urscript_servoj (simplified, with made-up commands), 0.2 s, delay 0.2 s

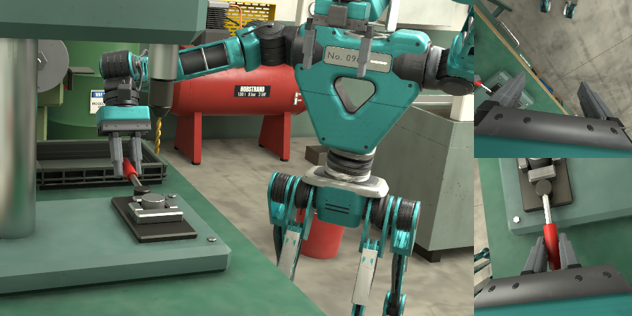R joints 60 52 -48 78 -97 76 -28, 583 -319 85, 35 35 -87, 70 -71 0, 25. L joints 128 14 -97 82 126 -97 69, 410 13 317, 0 0 -100, 0 100 0, 94. Torso joints 187. Camera 1684 278 509, -90 -31 -29, -35 93 10
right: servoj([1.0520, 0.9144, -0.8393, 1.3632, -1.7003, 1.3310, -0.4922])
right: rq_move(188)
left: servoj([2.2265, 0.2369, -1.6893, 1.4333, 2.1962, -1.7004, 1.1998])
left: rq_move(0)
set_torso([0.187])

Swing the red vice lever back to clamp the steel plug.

right: servoj([1.0161, 0.9547, -0.8544, 1.5320, -1.8094, 1.2819, -0.1740])
right: rq_move(255)
left: servoj([2.2265, 0.2386, -1.6892, 1.4349, 2.1962, -1.7001, 1.1998])
